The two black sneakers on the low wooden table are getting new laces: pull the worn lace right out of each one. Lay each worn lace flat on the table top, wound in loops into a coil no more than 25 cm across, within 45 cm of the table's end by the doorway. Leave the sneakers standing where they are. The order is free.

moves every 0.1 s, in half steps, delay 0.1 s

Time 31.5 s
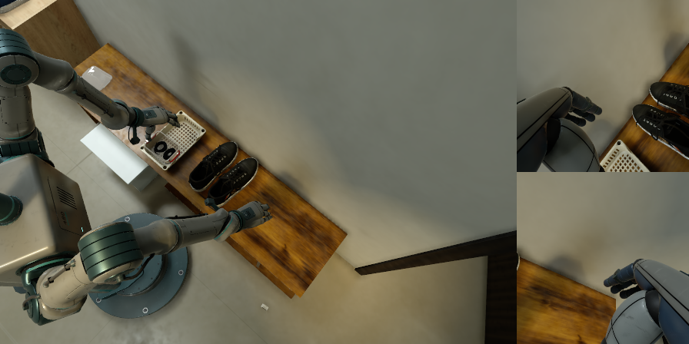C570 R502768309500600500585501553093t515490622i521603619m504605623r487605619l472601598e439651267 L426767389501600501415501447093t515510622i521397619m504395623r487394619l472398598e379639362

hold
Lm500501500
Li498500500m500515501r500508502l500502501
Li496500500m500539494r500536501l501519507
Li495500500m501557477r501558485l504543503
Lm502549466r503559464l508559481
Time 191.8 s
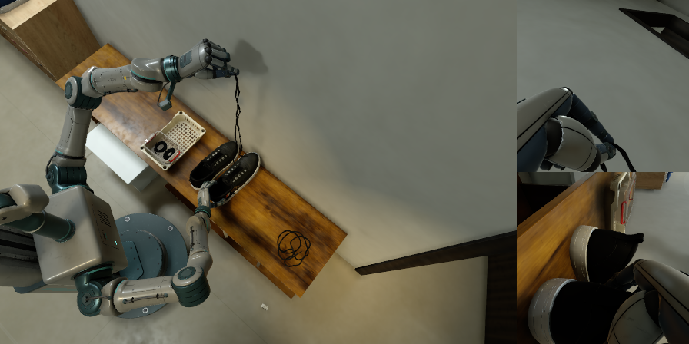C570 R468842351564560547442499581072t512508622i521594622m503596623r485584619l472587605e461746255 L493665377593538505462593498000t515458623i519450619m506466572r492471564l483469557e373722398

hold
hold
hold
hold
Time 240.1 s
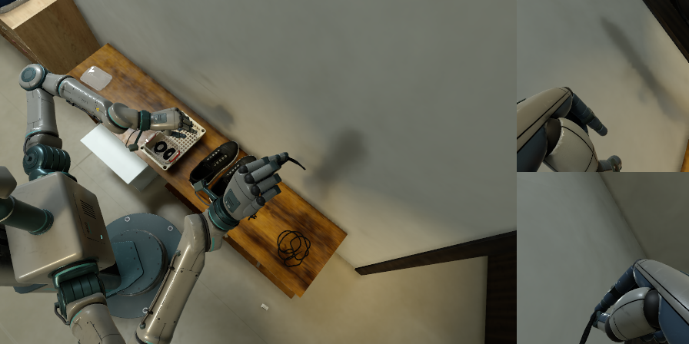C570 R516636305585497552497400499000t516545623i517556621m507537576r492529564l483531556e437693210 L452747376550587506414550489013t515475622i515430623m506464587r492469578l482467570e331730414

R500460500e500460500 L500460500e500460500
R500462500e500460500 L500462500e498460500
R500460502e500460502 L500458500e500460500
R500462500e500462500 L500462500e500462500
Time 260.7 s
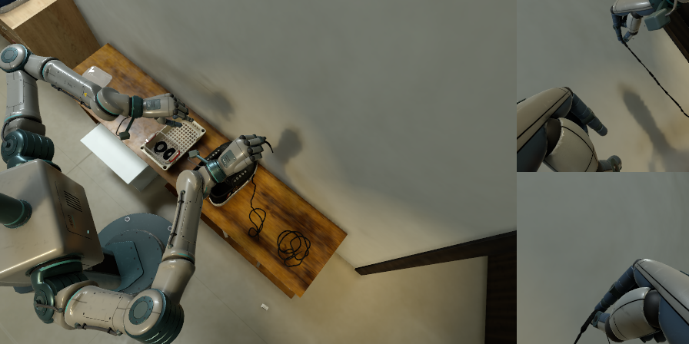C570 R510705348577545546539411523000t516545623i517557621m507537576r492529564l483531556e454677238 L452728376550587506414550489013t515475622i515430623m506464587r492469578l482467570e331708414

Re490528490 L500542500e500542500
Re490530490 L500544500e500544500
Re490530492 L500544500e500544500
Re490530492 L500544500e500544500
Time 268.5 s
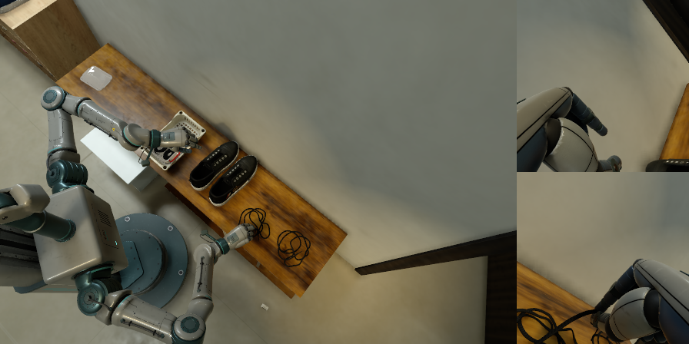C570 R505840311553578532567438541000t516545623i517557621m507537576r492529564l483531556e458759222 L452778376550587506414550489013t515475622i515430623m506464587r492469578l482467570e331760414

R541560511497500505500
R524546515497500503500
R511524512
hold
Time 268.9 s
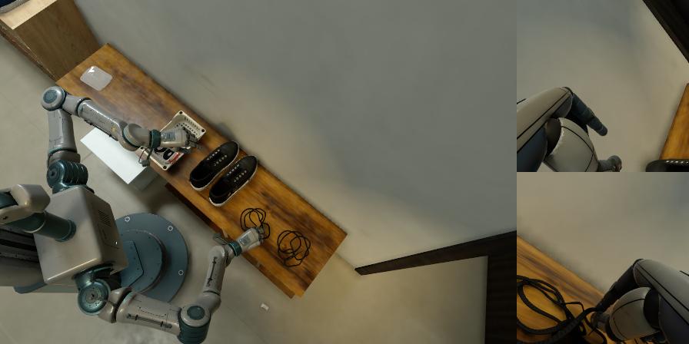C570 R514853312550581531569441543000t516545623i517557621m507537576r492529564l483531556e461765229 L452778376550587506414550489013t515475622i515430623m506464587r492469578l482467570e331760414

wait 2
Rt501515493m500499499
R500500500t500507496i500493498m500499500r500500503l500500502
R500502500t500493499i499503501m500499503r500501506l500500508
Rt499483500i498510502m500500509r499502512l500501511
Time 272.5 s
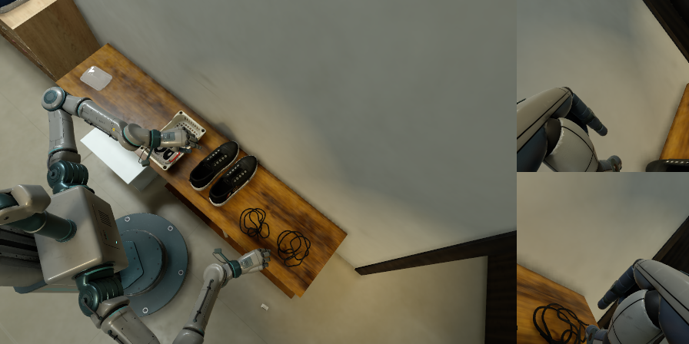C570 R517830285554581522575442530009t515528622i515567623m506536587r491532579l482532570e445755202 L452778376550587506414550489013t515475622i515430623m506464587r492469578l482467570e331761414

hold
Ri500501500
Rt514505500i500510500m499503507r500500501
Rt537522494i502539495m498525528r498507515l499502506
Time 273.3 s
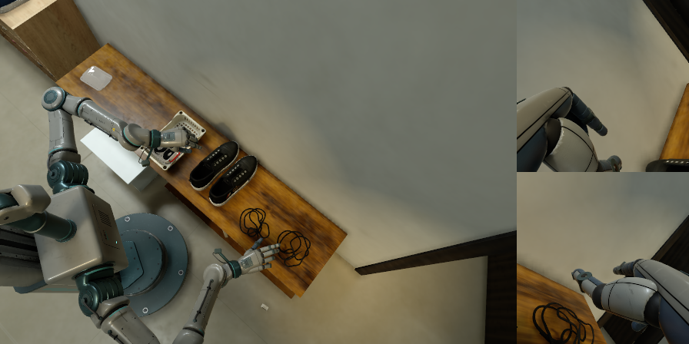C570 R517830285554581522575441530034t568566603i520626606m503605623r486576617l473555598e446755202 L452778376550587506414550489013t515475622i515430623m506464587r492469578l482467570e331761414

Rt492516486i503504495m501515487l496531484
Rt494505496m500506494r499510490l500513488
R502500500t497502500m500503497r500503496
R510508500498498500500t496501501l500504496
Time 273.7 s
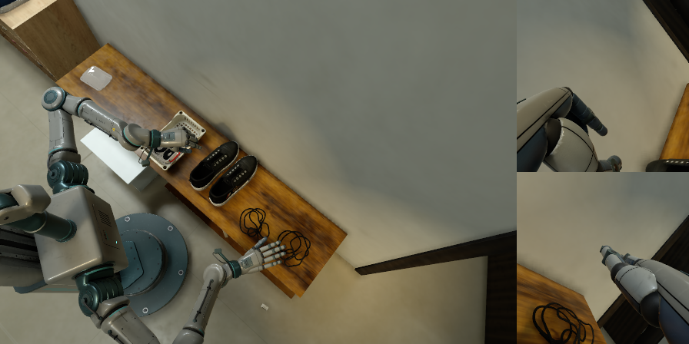C570 R517830285554581522575441530027t558603574i527640592m504649598r482640594l460618584e446755202 L452778376550587506414550489013t515475622i515430623m506464587r492469578l482467570e331761414

R522522499495496503500r500501499
R542538495492492508500t499500500e519506522
R556550493490488509500
R566562491490488510500l500500499
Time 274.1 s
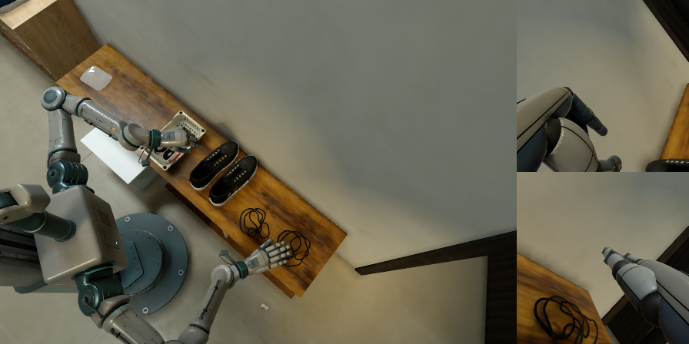C570 R522834285551583520576445534026t555604575i527640592m504650597r482642593l460620581e448755205 L452778376550587506414550489013t515475622i515430623m506464587r492469578l482467570e331760414

R568566493488488511500
R570564492488486511500
R570562492488486511500
R562562492490488509500l500499500
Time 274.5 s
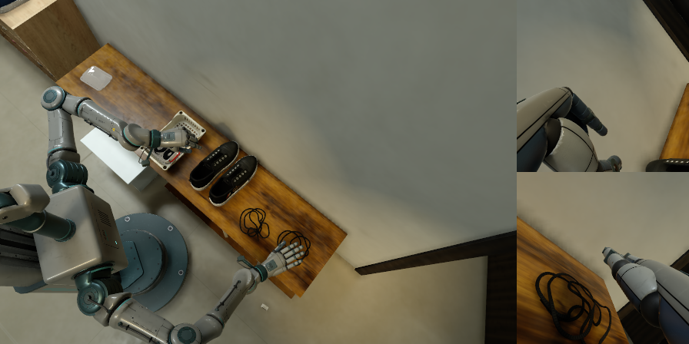C570 R539850283541590517576456548026t555604575i527640592m504650597r482642593l460621581e455759215 L452778376550587506414550489013t515475622i515430623m506464587r492469578l482467570e331760414

R550558495491490506500
R532552495495494505500
R516548496
R507540496l501499502
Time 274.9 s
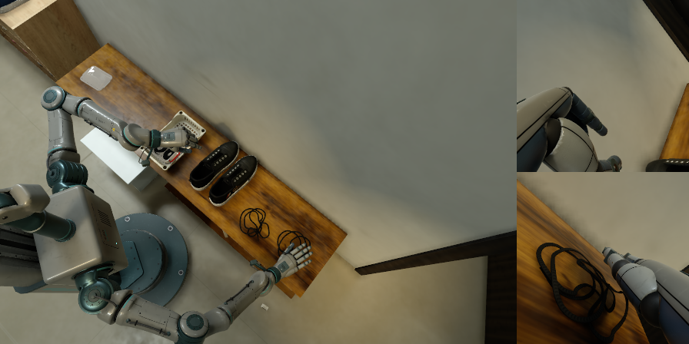C570 R548863281535593515575463555026t555604575i527640592m504650597r482642593l460620581e458772223 L452778376550587506414550489013t515475622i515430623m506464587r492469578l482467570e331760414

R502532500500500498500
R500526500l500500501
R500522500l500501499
R500518500e494526499
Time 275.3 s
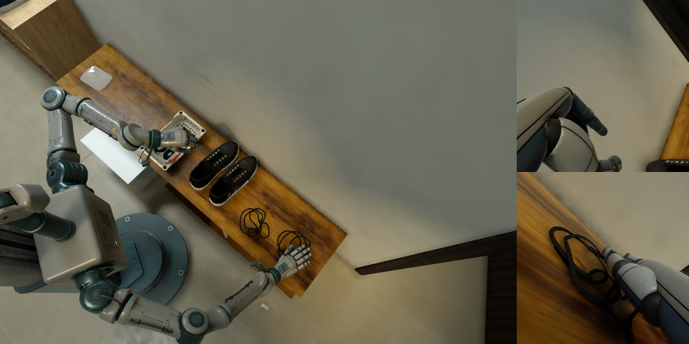C570 R548870281535592514575463555026t555604575i527640592m504650597r482642593l461619582e458779225 L452778376550587506414550489013t515475622i515430623m506464587r492469578l482467570e331760414

R500516500e494522499
R502514498
R500508502
hold
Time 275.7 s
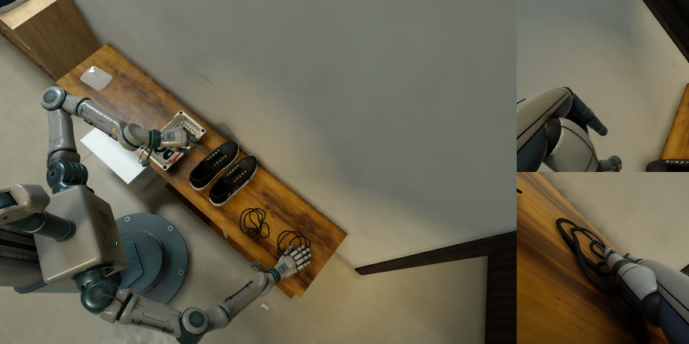C570 R548873281535592514575463555026t555604575i527640592m504650597r482642593l461620581e457784225 L452778376550587506414550489013t515475622i515430623m506464587r492469578l482467570e331760414

hold
hold
R500492500
R500482500
R500470500
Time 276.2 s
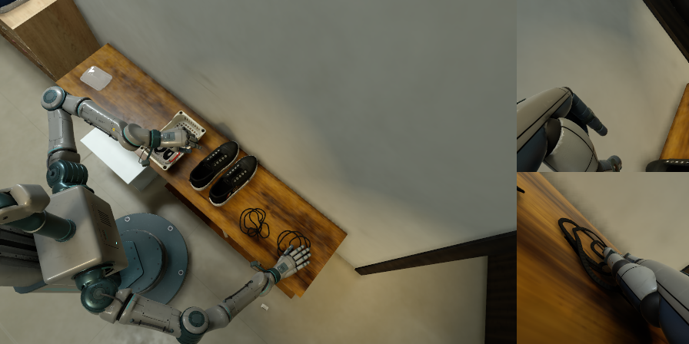C570 R548873281535592514575463555026t555604575i527640592m504650597r482642593l461620581e457784225 L452778376550587506414550489013t515475622i515430623m506464587r492469578l482467570e331760414

R498460500
R490450500
R476446501502498502500
R456444504
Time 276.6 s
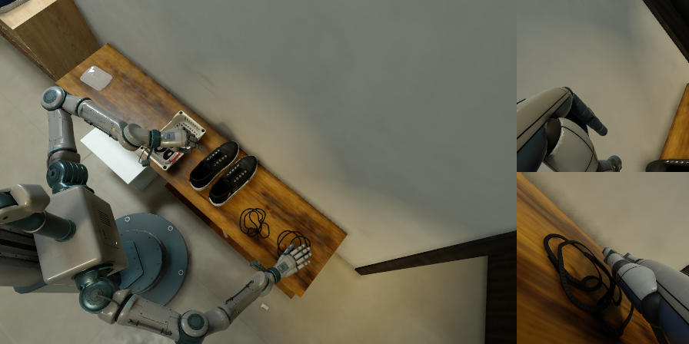C570 R547864281536592514575462555026t555604575i527640592m504650597r482642593l461620581e458775223 L452778376550587506414550489013t515475622i515430623m506464587r492469578l482467570e331760414

R440444506503496503500
R432444507505496503500
R426444507505496503500
R424442509505496503500
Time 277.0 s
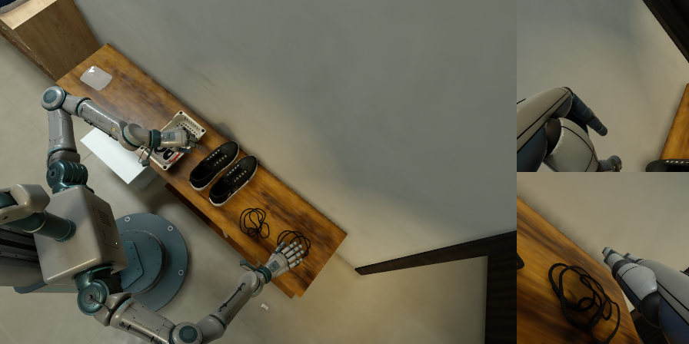C570 R535852283535592518574461555026t555604575i527640592m504650597r482642593l461620581e455760214 L452778376550587506414550489013t515475622i515430623m506464587r492469578l482467570e331760414

R424442509505496503500
R428446508504496501500
R436452508504496501500
R452464507505496503500
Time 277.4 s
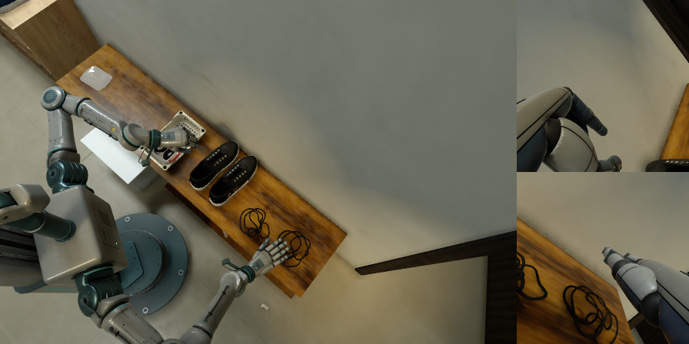C570 R521841284533592522573460556026t555604575i527640592m504650597r482642593l461620581e447750205 L452778376550587506414550489013t515475622i515430623m506464587r492469578l482467570e331760414

R470476505
R486488501
R496496501
hold
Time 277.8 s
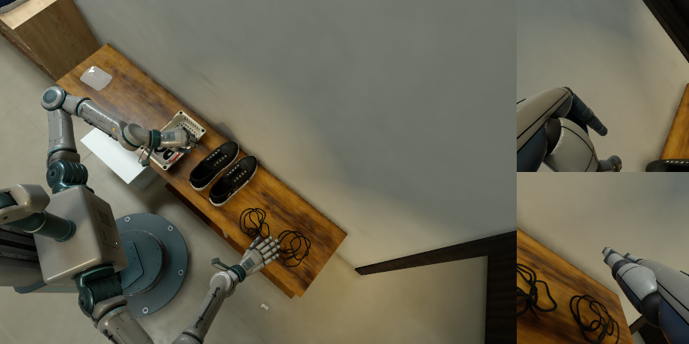C570 R511833286532591525572459556026t555604575i527640592m504650597r482642593l461620581e443746201 L452778376550587506414550489013t515475622i515430623m506464587r492469578l482467570e331760414

hold
hold
Rt501498502i501496504m500495506r500498502
Rt499492510i502491510m500459525r501478518l500494507
Rt493485515i502480518m501407515r504428523l504462521
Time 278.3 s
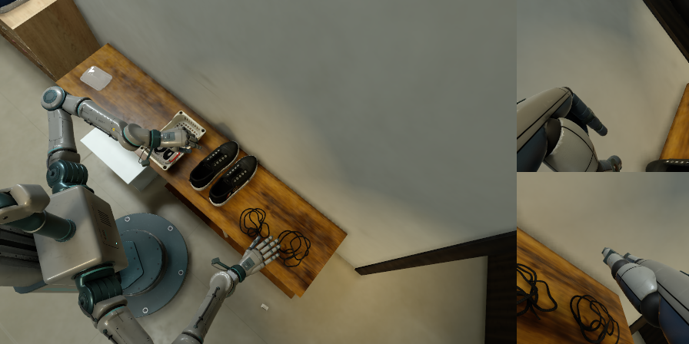C570 R511833286532592525572460556026t555603575i527639593m504649599r482641593l461620581e443746201 L452778376550587506414550489013t515475622i515430623m506464587r492469578l482467570e331760414

Rt483480516i501476518m501393474r508397489l514426509
Rt481485510i501484511m501427452r508415459l518422478
Rt486491505i500491505m500473466l508450467
Rt494498498i500496502
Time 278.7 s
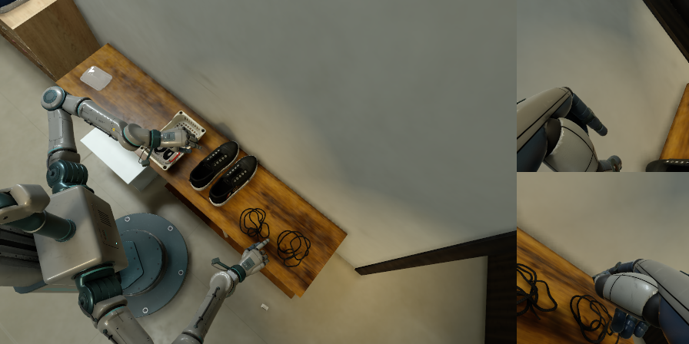C570 R511833286532592525572460556000t536582594i529614614m505532584r491531585l474537584e443746201 L452778376550587506414550489013t515475622i515430623m506464587r492469578l482467570e331760414

Rt498497500m500498493r500498491l505498492
R502500500i500498500r500499494l503499493
R510504498497502503500i500499500r500499497l502500497
R523508493494504510500r500500498l501500497
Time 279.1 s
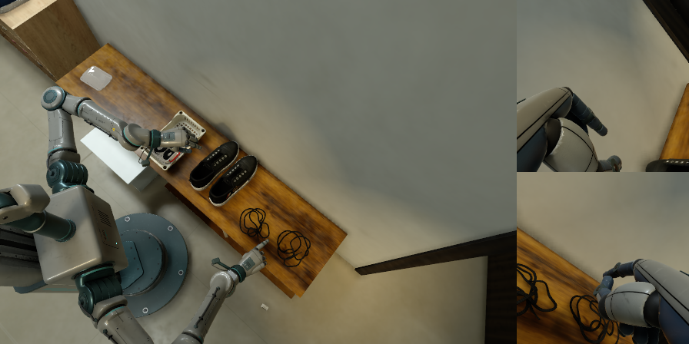C570 R512833286532592524573460556000t533579594i529610616m505529575r492526570l481529567e443746201 L452778376550587506414550489013t515475622i515430623m506464587r492469578l482467570e331760414

R541512489489506517500r500500499l501499498
R556516485486510522500
R568518483483512524500
R571520480481514527500
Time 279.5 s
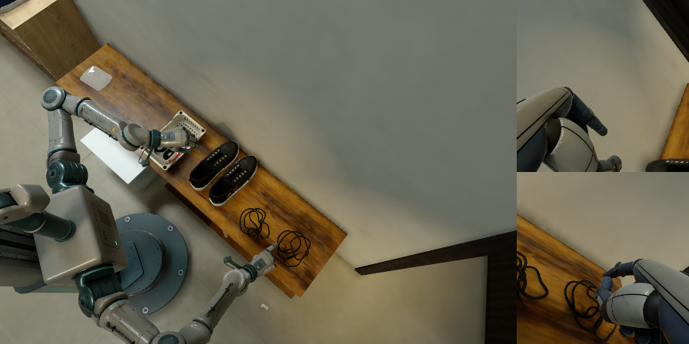C570 R521837282520597515580475554000t533578595i529610615m505529574r492526568l481528565e449739212 L452778376550587506414550489013t515475622i515430623m506464587r492469578l482467570e331760414

R572520482481514527500
R572520482483512524500
R564524485486510520500
R555530490489508515500
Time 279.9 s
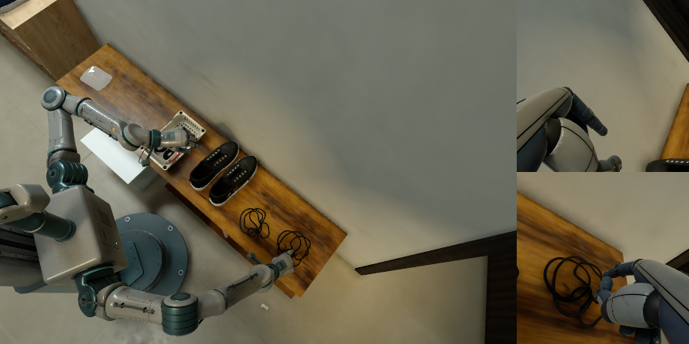C570 R535841278503600503587496549000t533578595i529610615m505529574r492526568l481528564e456735237 L452778376549587506414550489013t515475622i515430623m506464587r492469578l482467570e331760414

R542534495494504508500
R532536497497502503500
R522530497
R512520499
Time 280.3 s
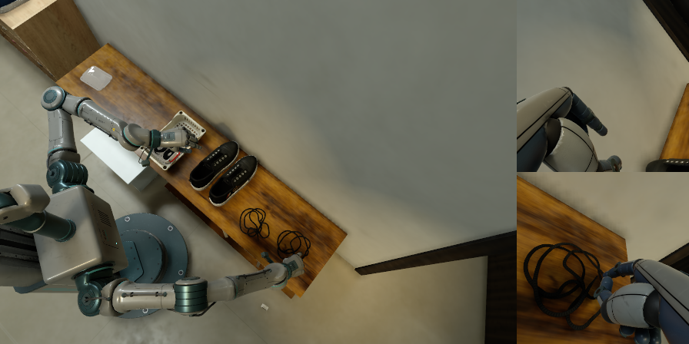C570 R545849276494600497589506545000t533578595i529610615m505529574r492526568l481528564e461745248 L452778376550587506414550489013t515475622i515430623m506464587r492469578l482467570e331760414

R506510499
hold
hold
hold
R500508500
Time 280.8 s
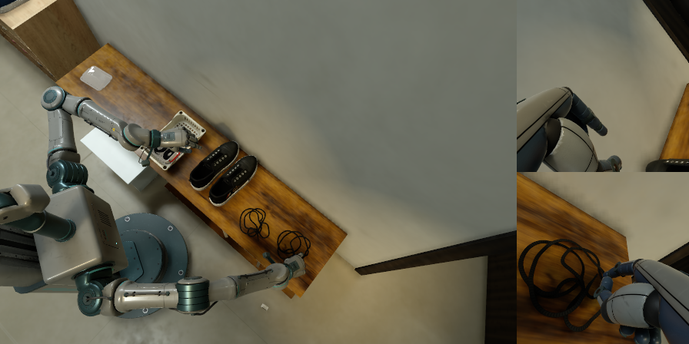C570 R546851276495600497589506545000t533578595i529610615m505529574r492526568l481528564e462748249 L452778376550587506414550489013t515475622i515430623m506464587r492469578l482467570e331760414

R502516500
R505526497
R507530494
R508526490
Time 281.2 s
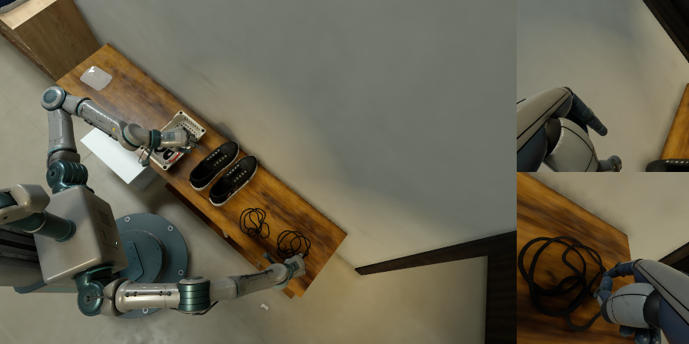C570 R546854276495600497589506545000t533578595i529610615m505529574r492526568l481528564e463751249 L452778376550587506414550489013t515475622i515430623m506464587r492469578l482467570e331760414

R509516488
R511508487
R513504485
R513506485
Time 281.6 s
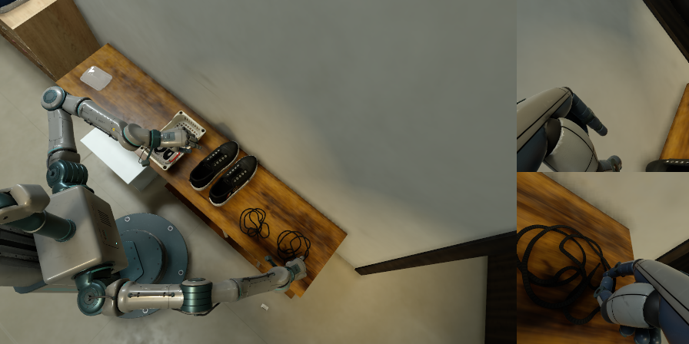C570 R548858273495600497589506545000t533578595i529610615m505529574r492526568l481528564e463757248 L452778376550587506414550489013t515475622i515430623m506464587r492469578l482467570e331760414

R511506487
R509506488
R511506487
R511504487
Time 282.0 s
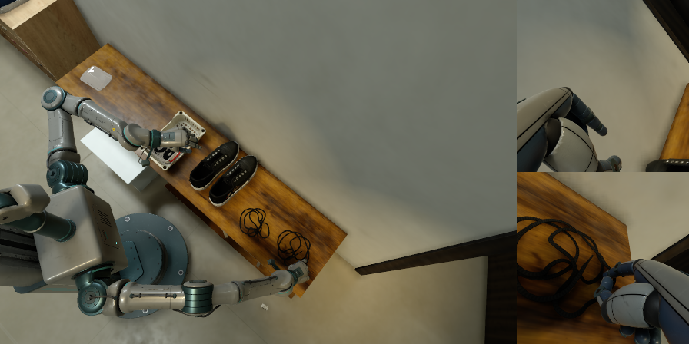C570 R551860270495600497589506545000t533578595i529610615m505529574r492526568l481528564e464761247 L452778376550587506414550489013t515475622i515430623m506464587r492469578l482467570e331760414

R509502488
R509500488
R509500488
R508494490
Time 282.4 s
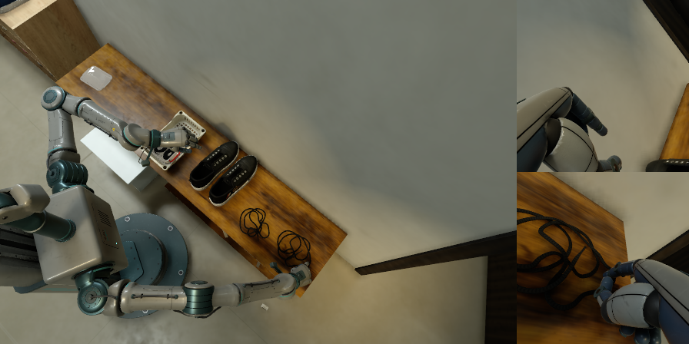C570 R553860267495600497589506545000t533578595i529610615m505529574r492526568l481528564e464764246 L452778376550587506414550489013t515475622i515430623m506464587r492469578l482467570e331760414

R503488495
R498476502
R491468506
R487464505
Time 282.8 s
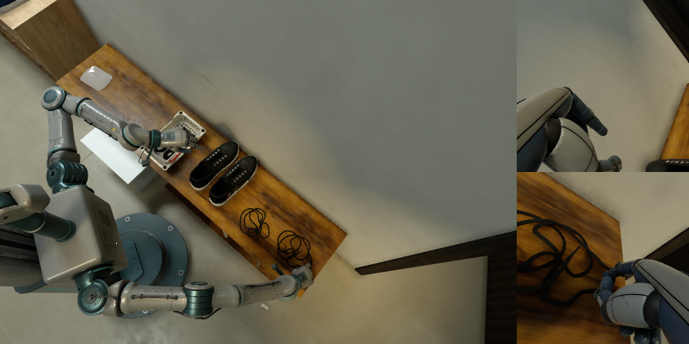C570 R554858266495600497589506545000t533578595i529610615m505529574r492526568l481528564e464762245 L452778376550587506414550489013t515475622i515430623m506464587r492469578l482467570e331760414

R482464500
R467466491
R455470482
R457476483
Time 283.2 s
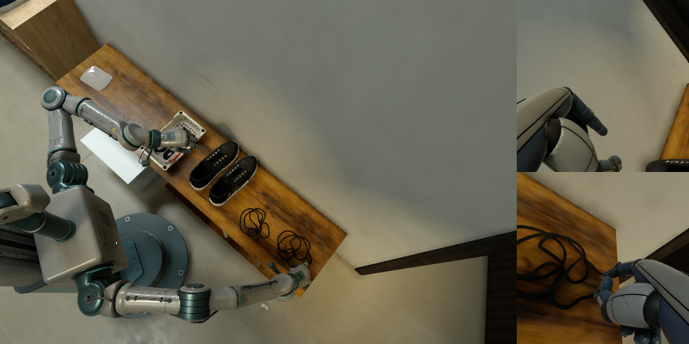C570 R549850266496600497589505545000t533578595i529610615m505529574r492526568l481528564e462750242 L452778376550587506414550489013t515475622i515430623m506464587r492469578l482467570e331760414

R466484487
R482492494
R495498497
hold
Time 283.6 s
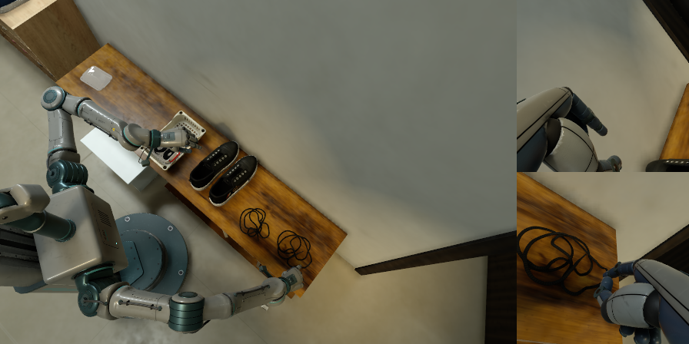C570 R542846263496600497589505545000t533578595i529610615m505529574r492526568l481528564e459741238 L452778376550587506414550489013t515475622i515430623m506464587r492469578l482467570e331760414

hold
hold
hold
R493490497
R485476495
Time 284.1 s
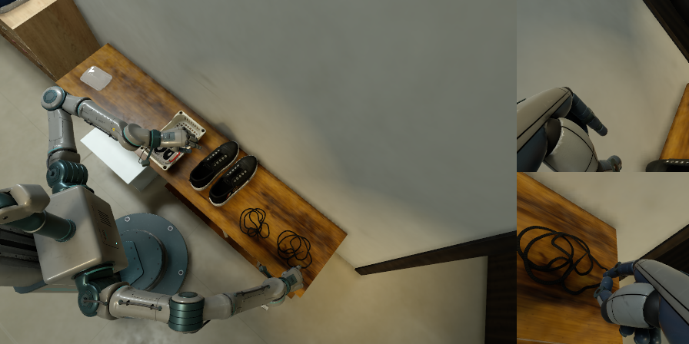C570 R542846263495600497589506545000t533578595i529610615m505529574r492526568l481528564e459741238 L452778376550587506414550489013t515475622i515430623m506464587r492469578l482467570e331760414

R473456490502500498500
R460442487501500496500
R444434480504502491500
R431434475509504484500
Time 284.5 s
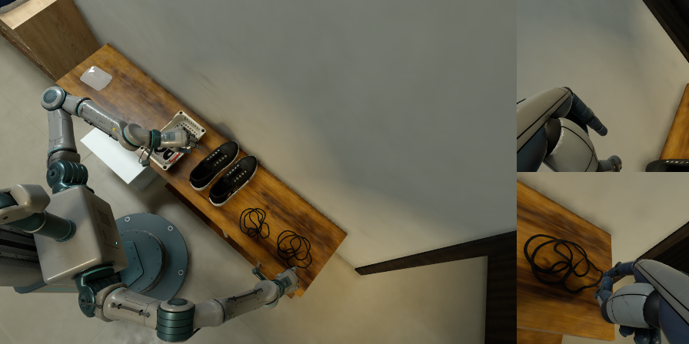C570 R536837261497600498589503545000t533578595i529610615m505529574r492526568l481528564e454732234 L452778376550587506414550489013t515475622i515430623m506464587r492469578l482467570e331760414

R420438471513504477500
R418446472513504475500
R436462482510502479500
R459476491507500486500e451508437
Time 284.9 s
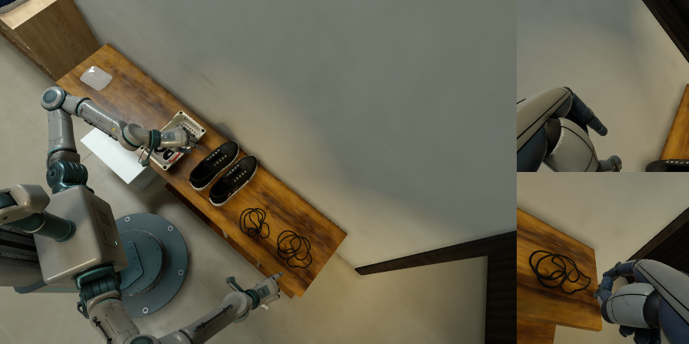C570 R521823256514599506590484542000t533578595i529610615m505529574r492526568l481528564e437721213 L452778376550587506414550489013t515475622i515430623m506464587r492469578l482467570e331760414

R471484490504500491500e462504461
R473486490504502491500e472482496
R473484490504502491500e482456531
R472480492504502491500e486448546
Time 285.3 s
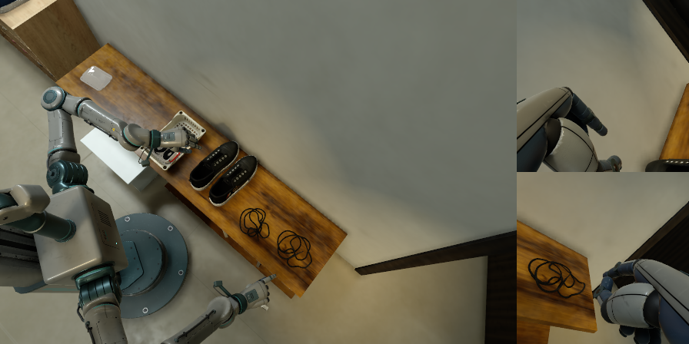C570 R512818254525596510588473540000t533578595i529610615m505529574r492526568l481528564e428720204 L452778376550587506414550489013t515475622i515430623m506464587r492469578l482467570e331760414

R470482493506500490500e484452547
R474486494506500492500e488466538
R487492497e494484520
Re499496504
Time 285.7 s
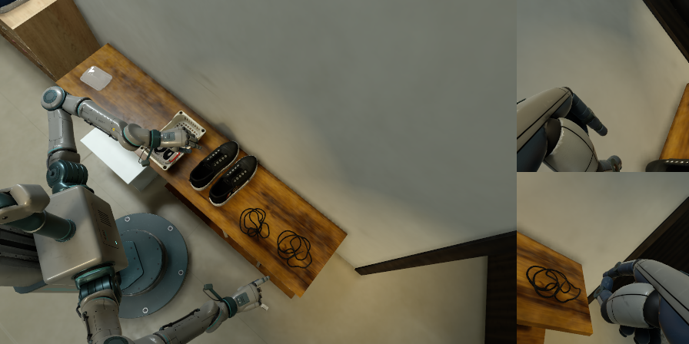C570 R507814252531594514586466538000t533578595i529610615m505529574r492526568l481528564e424710214 L452778376550587506414550489013t515475622i515430623m506464587r492469578l482467570e331760414

hold
hold
R518512508498502502500e524502525
R539526518495502507500e550506550
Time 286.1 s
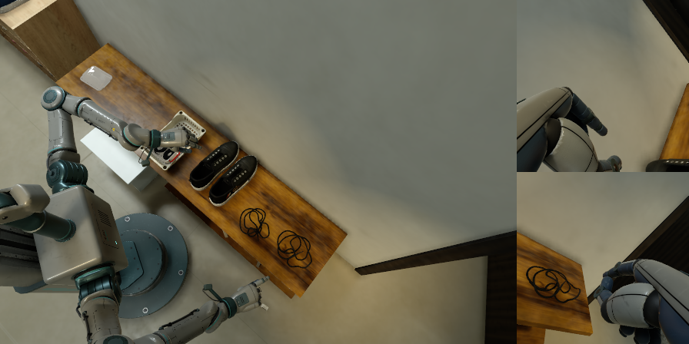C570 R507814252531594514586466538000t533578595i529610615m505529574r492526568l481528564e424709214 L452778376550587506414550489013t515475622i515430623m506464587r492469578l482467570e331760414

R560542531495504513500e569520560
R575552540493506516500e580536562
R582558543494506518500e577548558
R584558543494506518500e572558553
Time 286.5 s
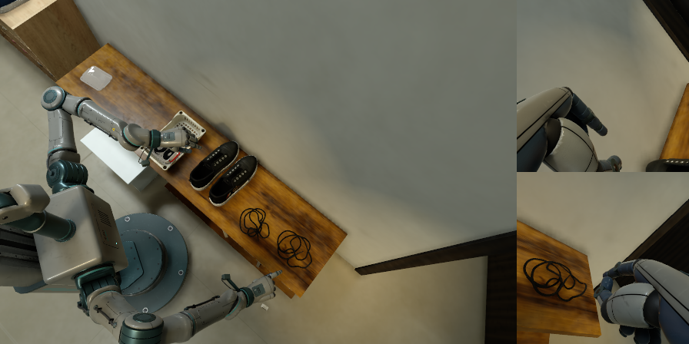C570 R521824259521597509590477536000t533578595i529610615m505529574r492526568l481528564e438714226 L452778376550587506414550489013t515475622i515430623m506464587r492469578l482467570e331760414

R582556543493504516500
R584556543493504516500
R585558542491506516500
R581556541493506516500
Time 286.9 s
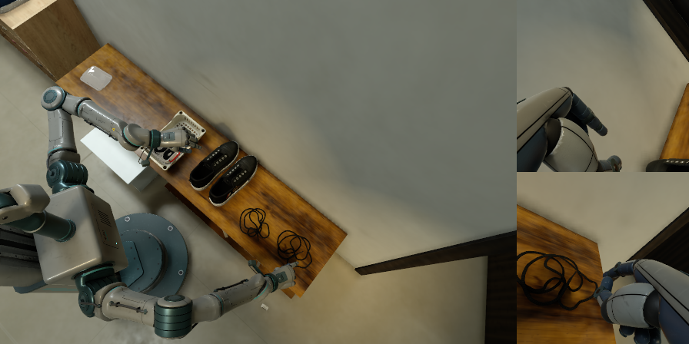C570 R539838268507600503594492534000t533578595i529610615m505529574r492526568l481528564e453729236 L452778376550587507414550489013t515475622i515430623m506464587r492469578l482467570e331760414

R568552536495504513500
R552550521496504509500
R533548509
R516544500
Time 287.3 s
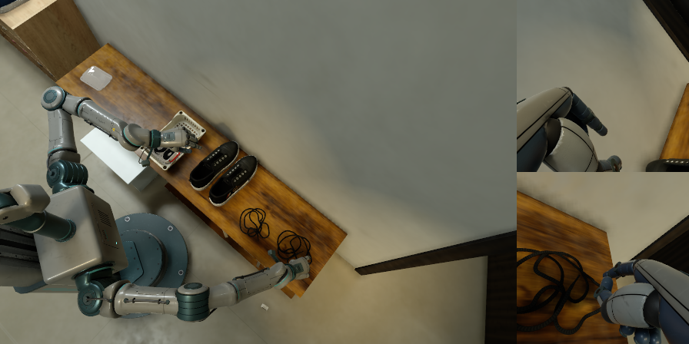C570 R551849275497600499595503531000t533578595i529610615m505529574r492526568l481528564e462750244 L452778376550587506414550489013t515475622i515430623m506464587r492469578l482467570e331760414

R509540494
R509540496
R510534498
R506526501
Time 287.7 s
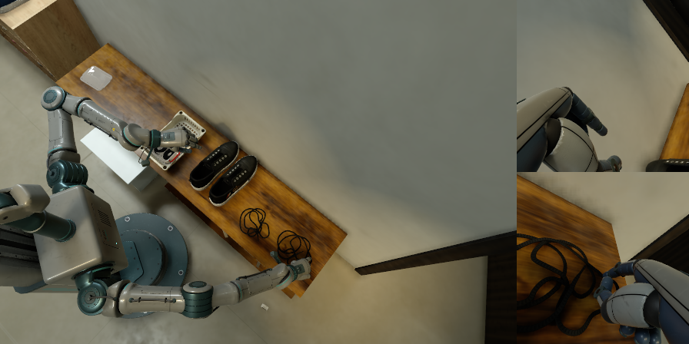C570 R554858274498600499595502531000t533578595i529610615m505529574r492526568l481528564e463760245 L452778376550587506414550489013t515475622i515430623m506464587r492469578l482467570e331760414

R507514505500502498500
R509508510502504498500
R511504512501504496500
R511504514499504496500
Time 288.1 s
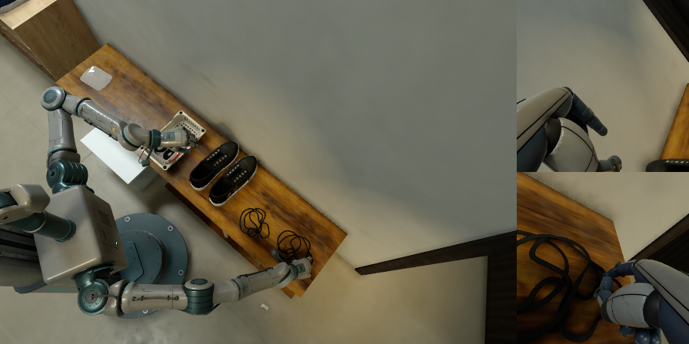C570 R555861275499600500596501529000t533578595i529611615m505529574r492526568l481528564e464766247 L452778376550587506414550489013t515475622i515430623m506464587r492469578l482467570e331760414

R509504514500504498500
R509502514502504498500
R509504514502504498500
R511504514501506496500
